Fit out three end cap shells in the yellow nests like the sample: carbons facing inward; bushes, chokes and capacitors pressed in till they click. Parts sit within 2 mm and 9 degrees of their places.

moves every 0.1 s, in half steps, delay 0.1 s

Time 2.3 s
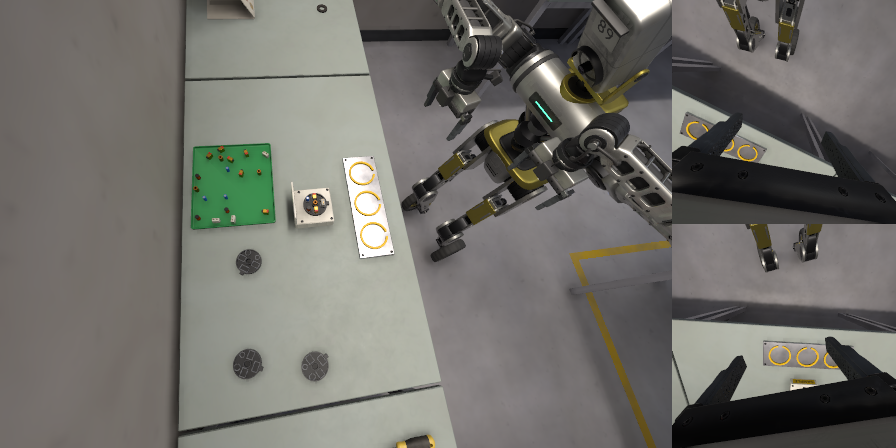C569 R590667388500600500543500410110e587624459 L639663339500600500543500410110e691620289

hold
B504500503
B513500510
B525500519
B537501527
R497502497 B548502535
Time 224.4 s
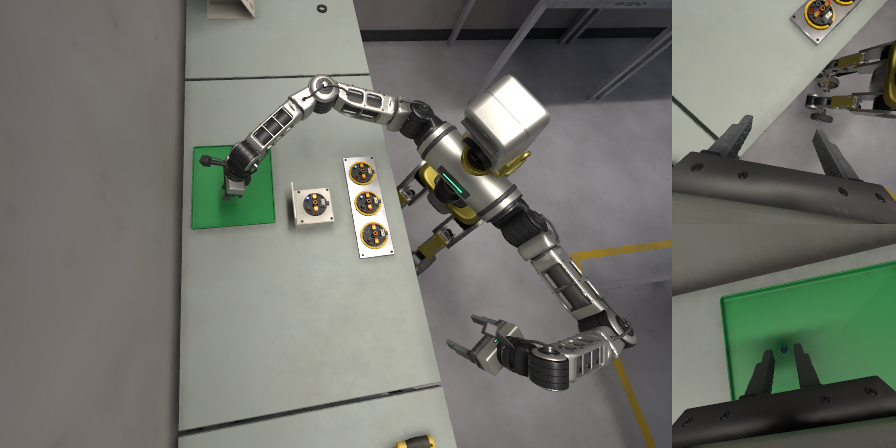C569 R438729356459591492482500598027e510677413 L602697253473591532577500564084e681676252

hold
R500502500
R496510499
R492518498
R490520497
R492516498
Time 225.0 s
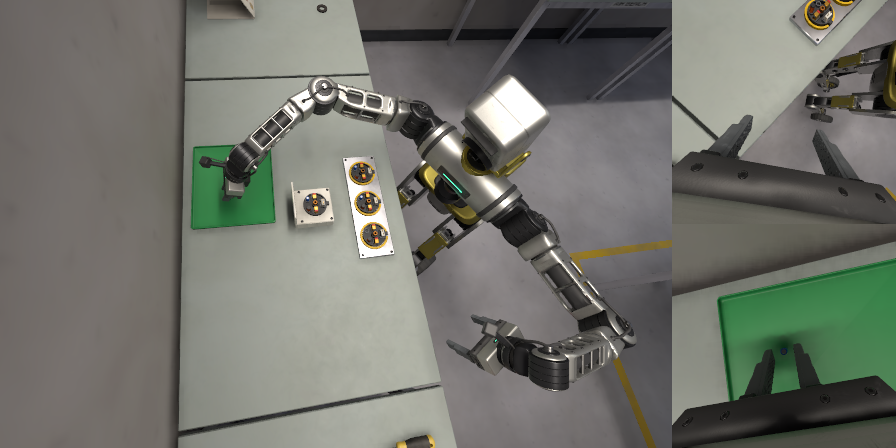C569 R436732355459591492483500598027e509678411 L602697253473591532577500564084e681676252

R494512500
hold
hold
R500500500500500500473
hold
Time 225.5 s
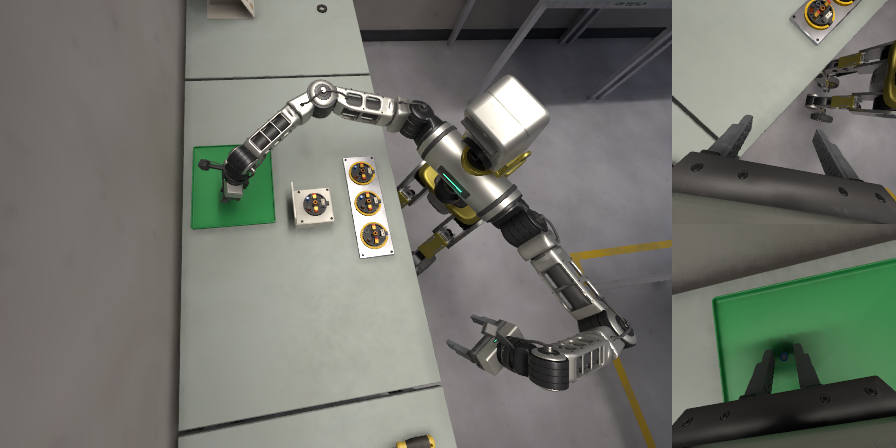C569 R435734355459591492482500598027e509679410 L602697253473591532577500564084e681676252

hold
hold
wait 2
R500484500e503484499
R503462499e503478499
R514432496e505472506
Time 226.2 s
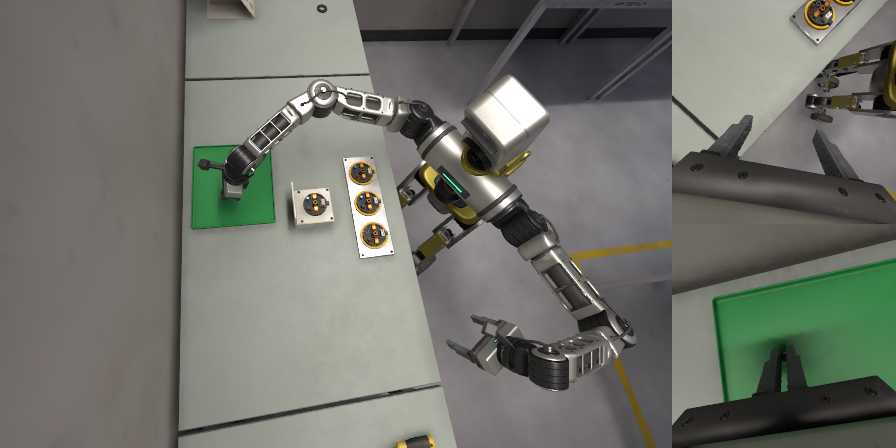C569 R435731355458591492482500598009e509676410 L602697253473591532577500564084e681676252

R531412493e508460513
R562408488
R589418482
R608436477
R618454476
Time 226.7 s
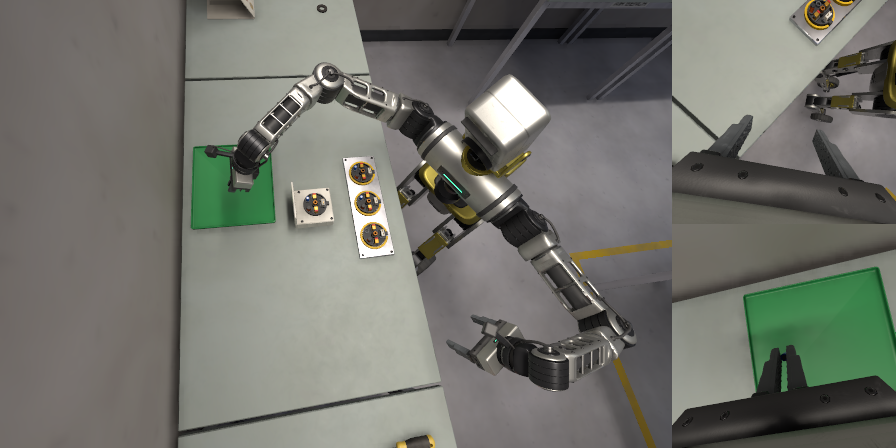C569 R451709352458590492482501598009e513666418 L602697253473591532577500564084e681676252

R625470474
R628480473503502499500
R628490473e510472495
R628498471
R630502473
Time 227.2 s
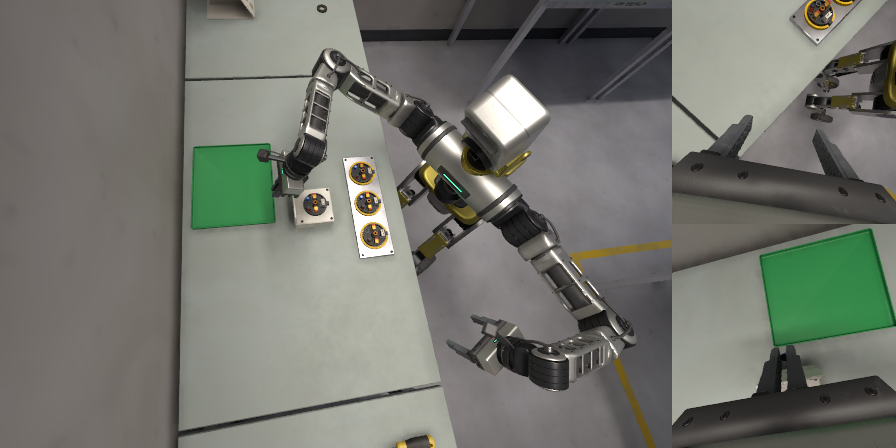C569 R486702344457590493483499599009e516659419 L602697253473591532577500564084e681676252

R630502471
R630504471499502497500
R630510471e516462442
R630518471
R628530473
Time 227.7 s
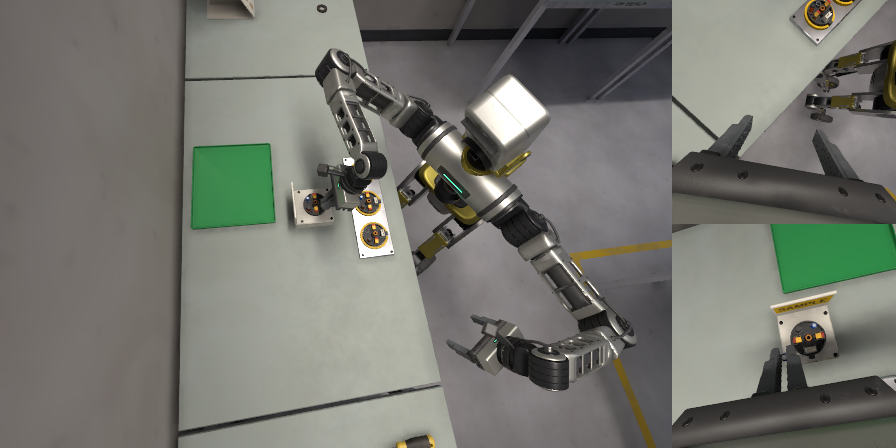C569 R521704336457590493484500599009e519650405 L602697253473591532577500564084e681675252

R619548474
R605562478
R578568484
R550566488
R525552493501500498500e507512463
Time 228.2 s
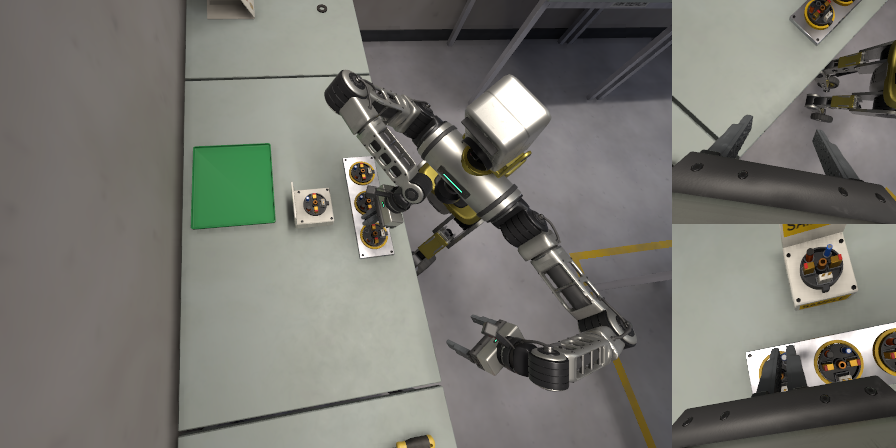C569 R548718331457590493484500599009e524649383 L602697253473591532577500564084e681676252

R509534499
R502516501
hold
R500500500
hold
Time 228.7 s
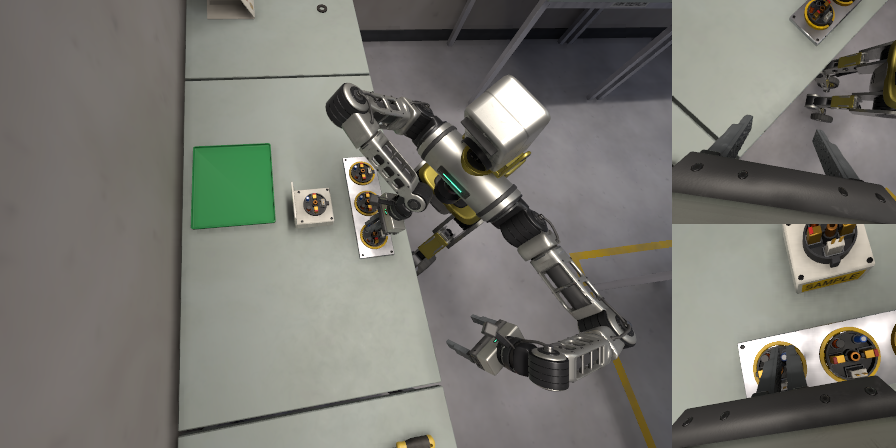C569 R550724330458591493484500599009e524650381 L602697253473591532577500564084e681676252

hold
R498506499
R498514499
R500520500
R500522500
R500522500
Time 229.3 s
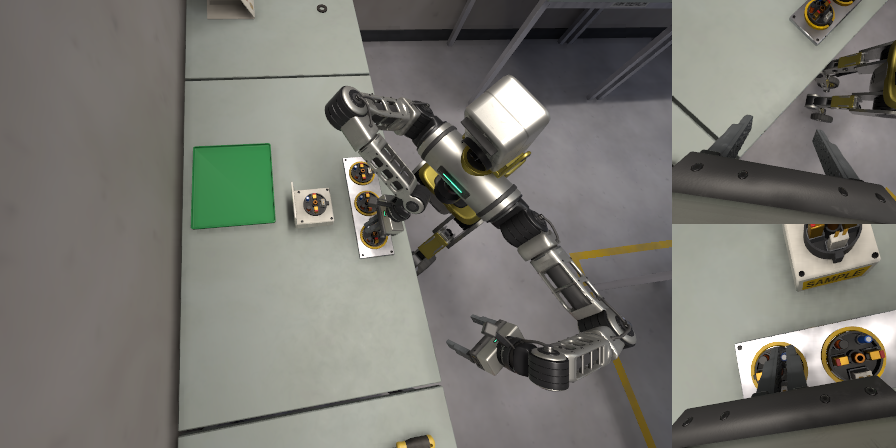C569 R550728330458591494484500599009e524652379 L602697253473591532577500564084e681676252

R500518500
R500510500
hold
hold
R500506500
R500510500
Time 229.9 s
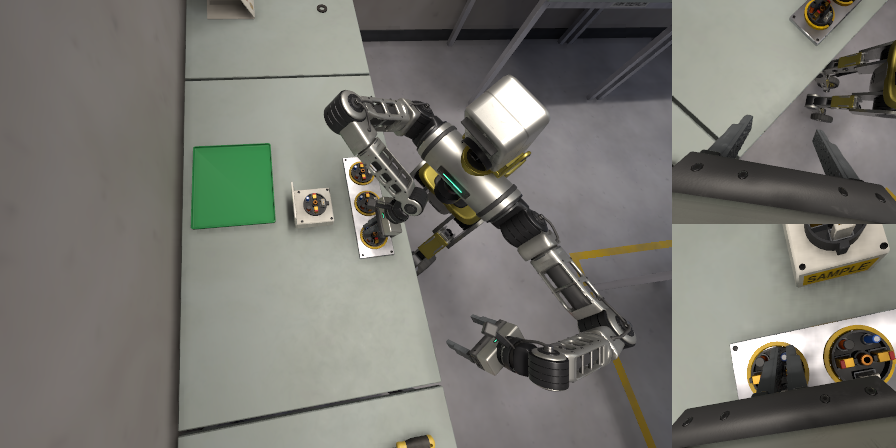C569 R550731330458590493484500599009e523654378 L602697253473591532577500564084e681676252

R500514500
R500516500
R500516500
hold
R500516500501500496500
hold
R500514500
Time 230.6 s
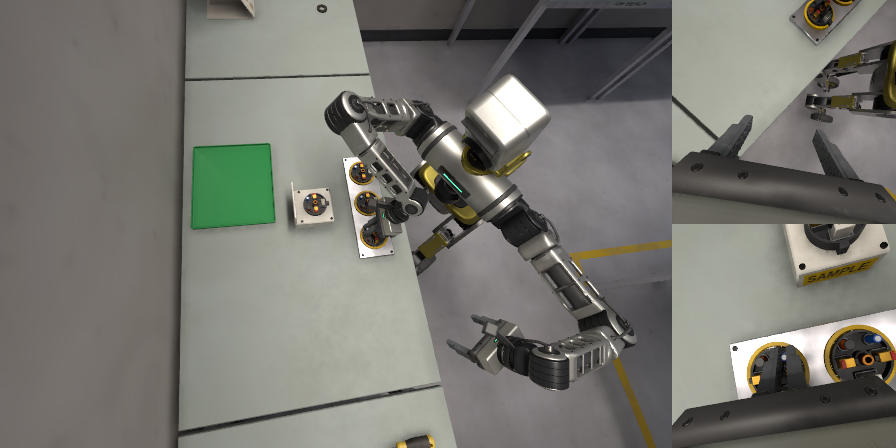C569 R550731330457590493485500599009e523654378 L602697253473591532577500564084e681676252

R500508500501502498500
R500500500
hold
R500500500501500498510
R500498500500500500507
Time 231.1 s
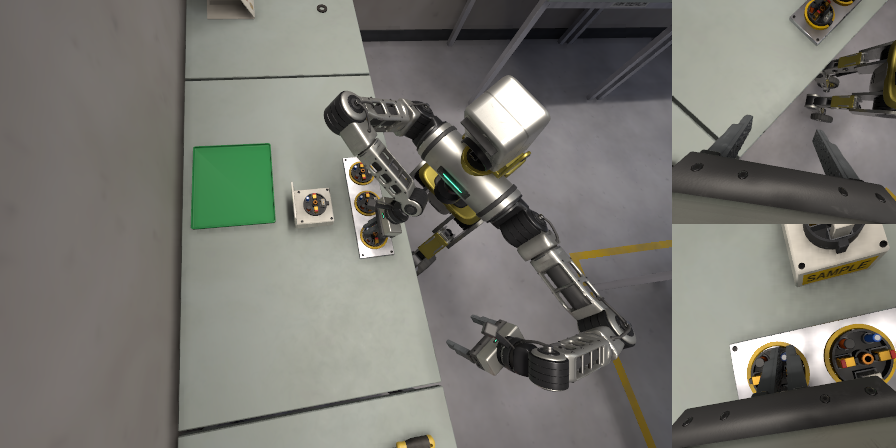C569 R550731330458591494485500599009e523654378 L602697253473591532577500564084e681676252

hold
hold
hold
hold
hold
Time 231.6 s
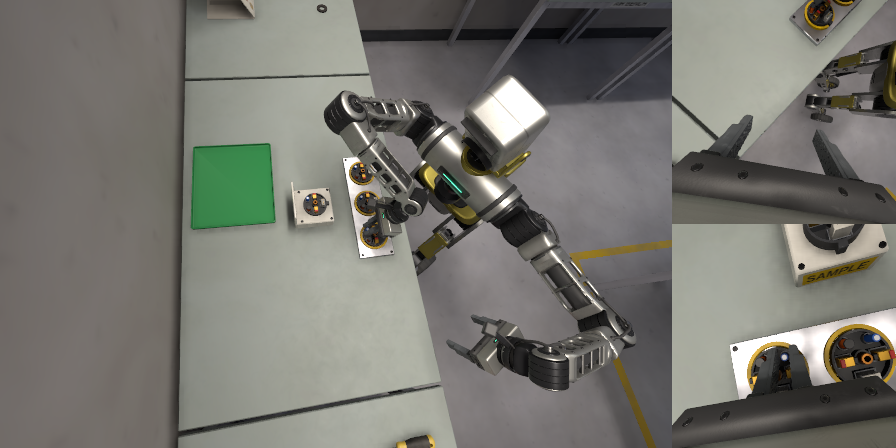C569 R550731330458591494485500599016e523654378 L602697253473591532577500564084e681676252

hold
R498488499
R500472500
R502446501
R505424504501500498540
R515414511501500496540
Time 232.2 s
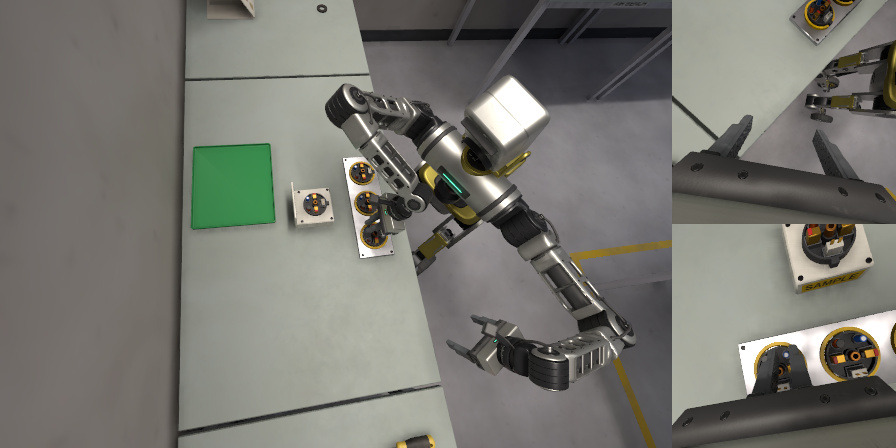C569 R550719330459591494485500599036e524649383 L602697253473591532577500564084e681676252

R528418519501498496540e518458531
R540448525501496496534
R545480529502496494500
R535496523
R522500515501498498500
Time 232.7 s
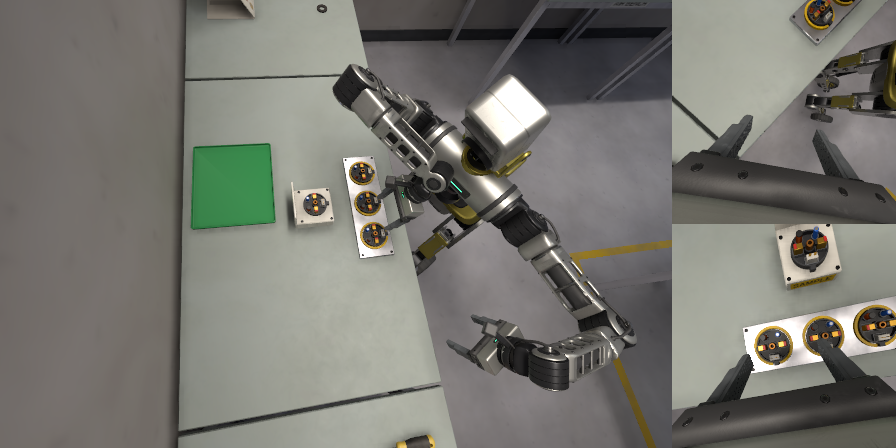C569 R560707337462592494483500599090e528642387 L602697253473591532577500564084e681676252

R511500505501498498500
hold
R500502500
hold
R501500498500498500460
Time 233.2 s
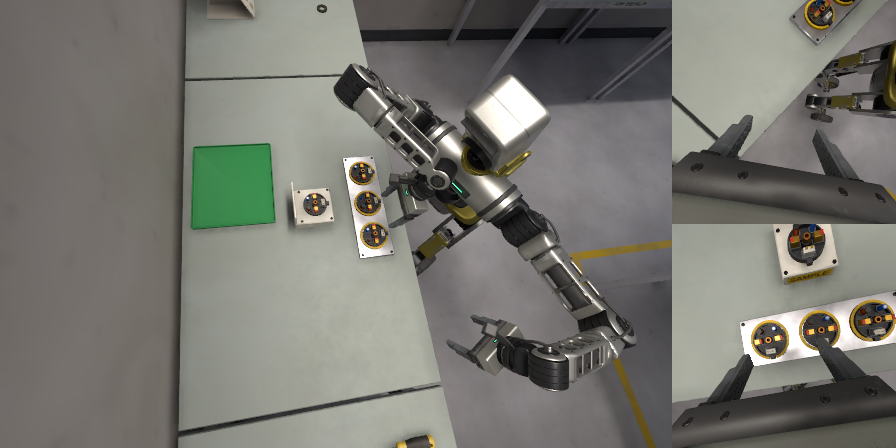C569 R562707337463593493482500598090e528642387 L602697253473591532577500564084e681676252

R499500489501490498460
R499500477501476496460
R499500458502454494466
R499500443502434492500
R499500441504420493500
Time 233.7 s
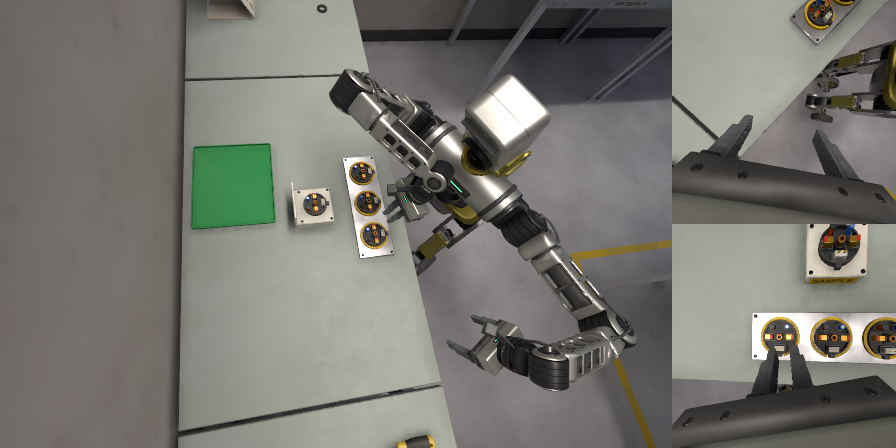C569 R561707329471594484450500587017e524647386 L602697253473591532577500564084e681676252

R501500448504414493500
R502504459506412494500
R499514470510412495500e477544501
R493530481509412497500
R490546493509416499500
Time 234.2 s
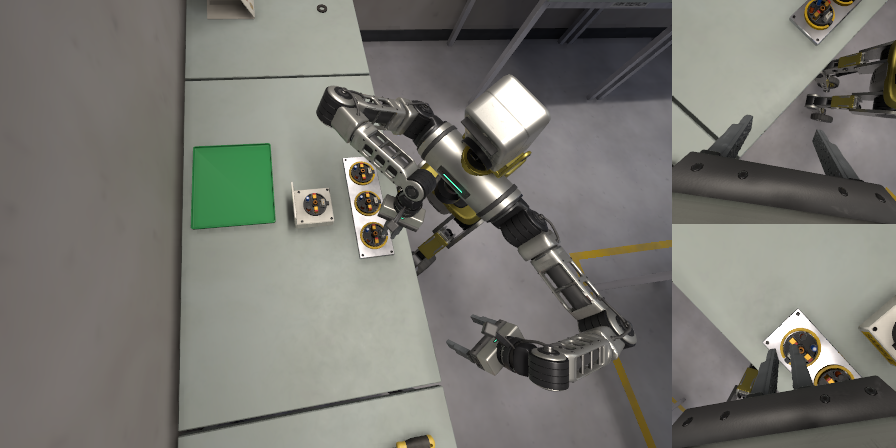C569 R561711318495597477402500521017e517661386 L602697253473591532577500564084e681676252

R488560498506434500500
R491566501504456499500
R495554503502476501500
R497534501
R500514500
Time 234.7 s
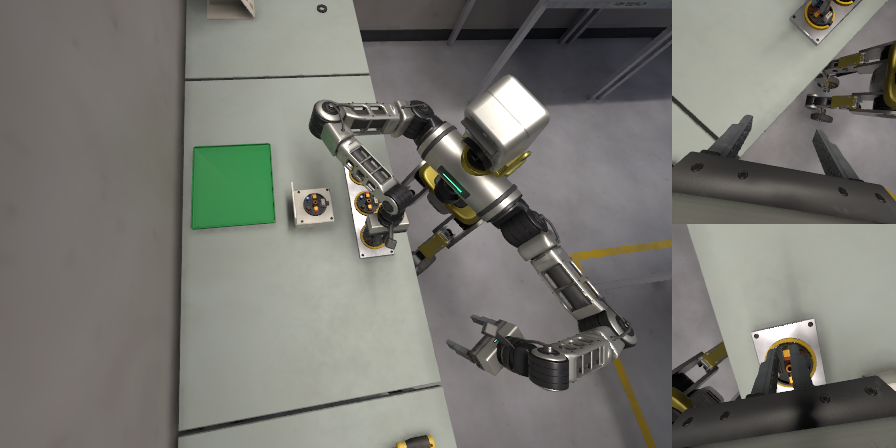C569 R559725318503598481401500484017e513672386 L602697253473591532577500564084e681676252

hold
R500500500
hold
R500502500
R500512500
R500522500502500501500
R500524500
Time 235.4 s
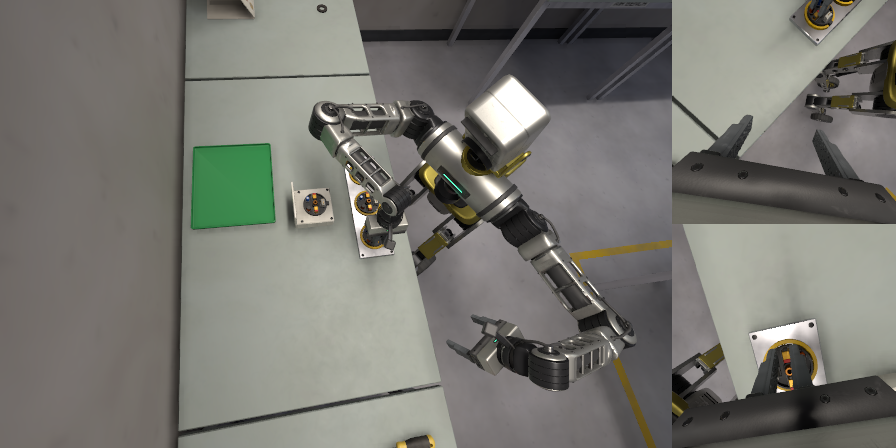C569 R559727318503598481401500485017e513673386 L602697253473591532577500564084e681676252

R501522498
R500514500
R500508500
hold
hold
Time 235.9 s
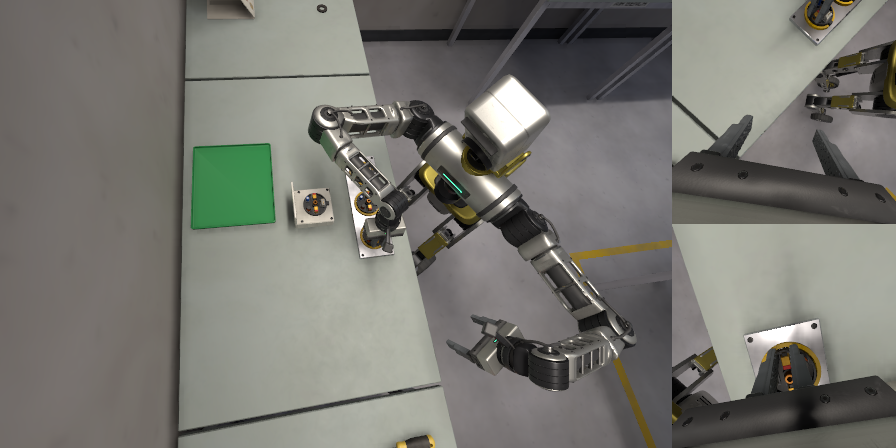C569 R559732318503598481401500485017e513675385 L602697253473591532577500564084e681676252

R500500500500500500483
hold
hold
hold
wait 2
R500484500
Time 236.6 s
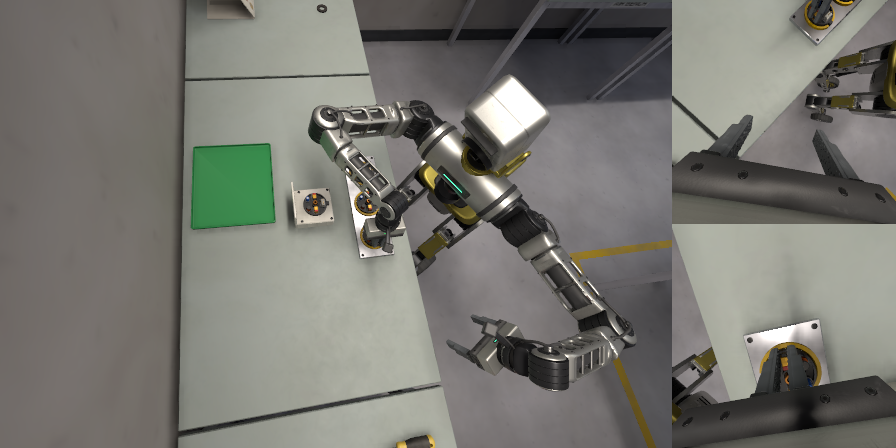C569 R559732318503598481401500485011e513675385 L602697253473591532577500564084e681676252

R501468498500496500500
R500452492500478500500
R502448482500456500500
R504466472500438500500
R506488466500424500500e510506469
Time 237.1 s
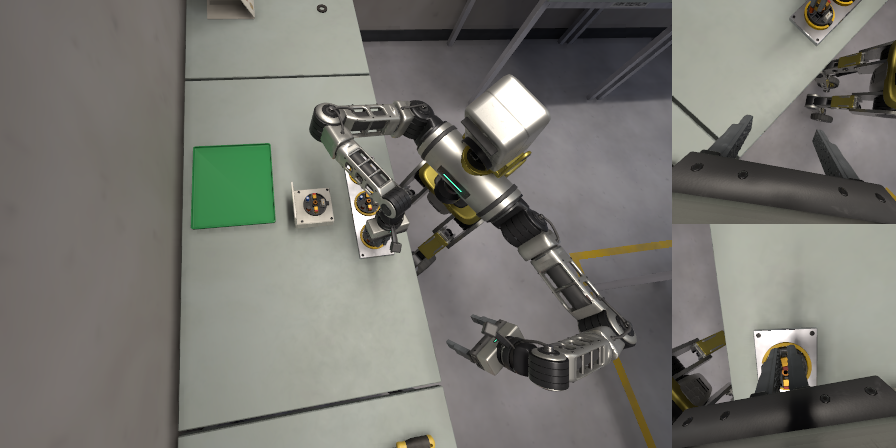C569 R559721314508598483410500455011e514672383 L602697253473591532577500564084e681676252

R504498466500418500500
R504500466498418499500
R506502466498418499500
R506504466500418500500
R506514466500420500500
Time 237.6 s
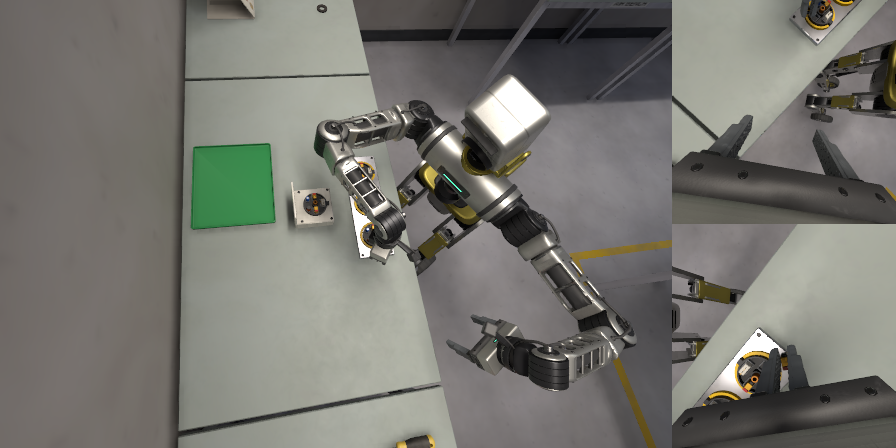C569 R561721305518598494468501405011e518677371 L602697253473591532577500564084e681676252

R506528468498424499500
R503544476497442501500
R501556484499462502500
R500548492500482500500
R501532498
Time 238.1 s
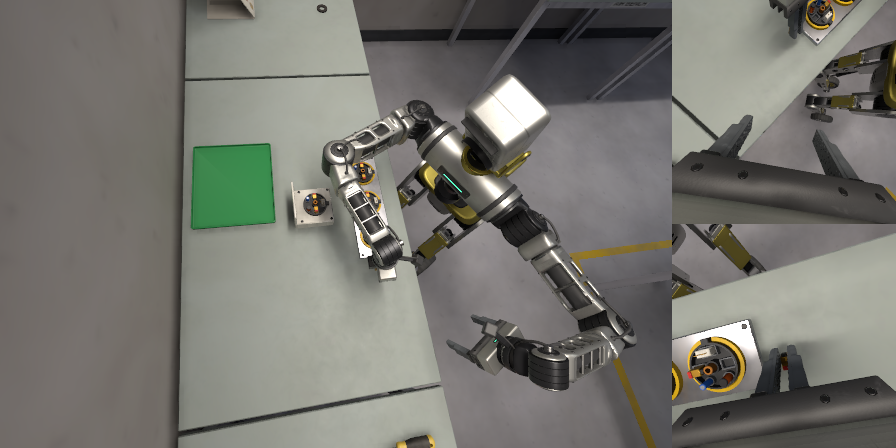C569 R562733299519598503515501401011e522685363 L602697253473591532577500564084e681676252

R500518500
R500512500
R500508500
R500506500
hold
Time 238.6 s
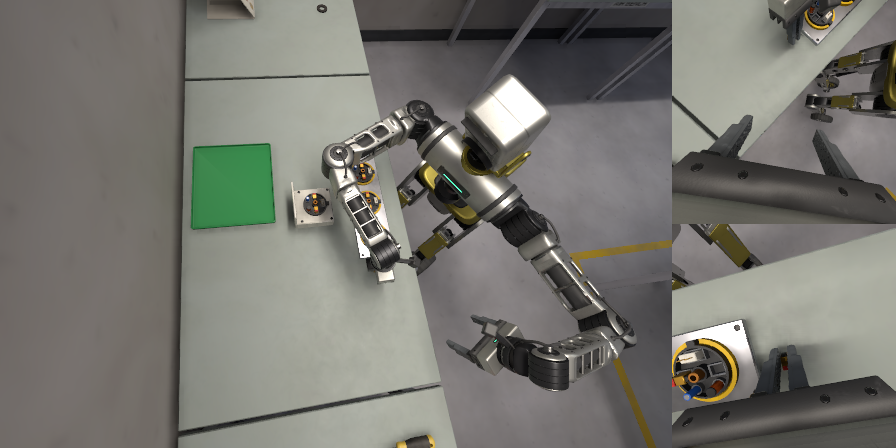C569 R562736299519598503514500401011e522686363 L602697253473591532577500564084e681676252

R500502500500498500500
hold
R500502500500500500500
R500502500500500500511
hold
hold
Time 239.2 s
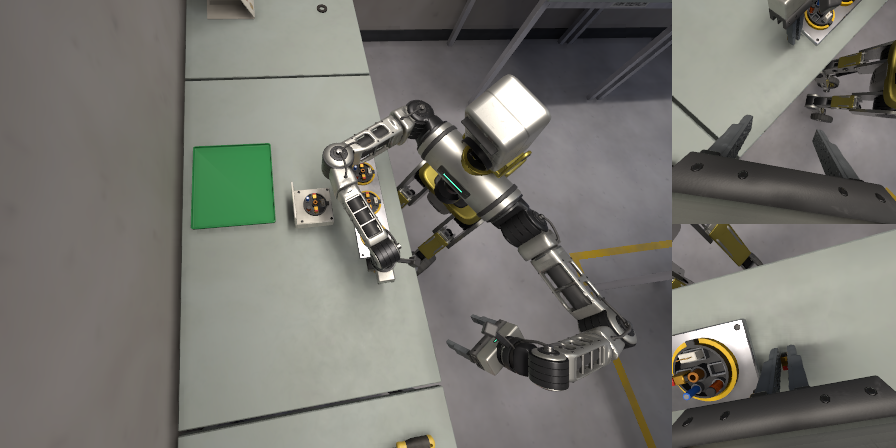C569 R562736299519598503515500401022e522686363 L602697253473591532577500564084e681676252

hold
R498498499
R488498498
R478500497
R474500496
R478500497
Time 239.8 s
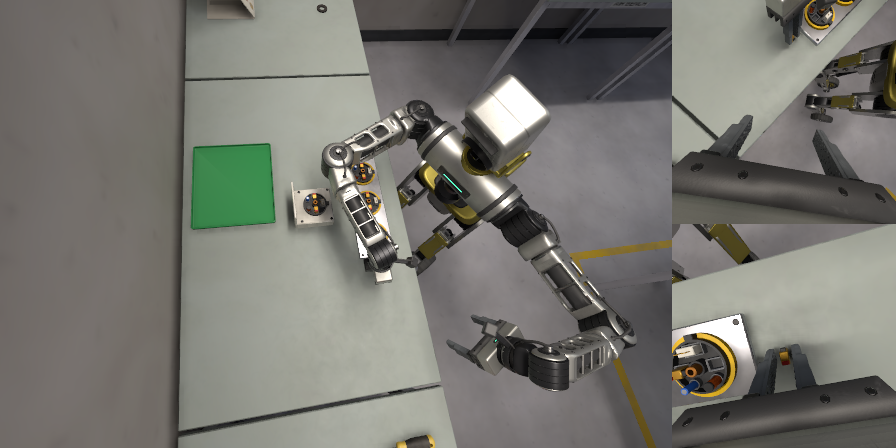C569 R558736299519598503515500401022e521686364 L602697253473591532577500564084e681676252

R486500498
hold
hold
hold
hold
R503500499500500500478
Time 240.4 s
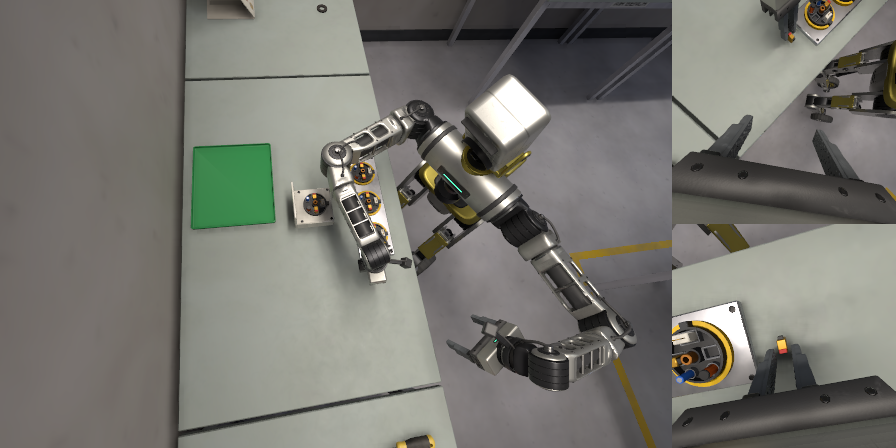C569 R556736298519598503515500401022e521686364 L602697253473591532577500564084e681676252

hold
R500500500
hold
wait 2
R500486500
R499468502500498500500
